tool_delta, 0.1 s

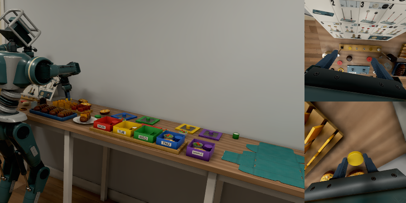R -681 540 2163, 16 98 13, -59 -1 81, 47. L -1076 306 2279, 0 100 0, 82 0 -57, 102. Base. Camera 585, 2 23 97, 100 -10 0

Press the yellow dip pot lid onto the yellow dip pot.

R485439481501501504491 L500501499500500500500 B500500500
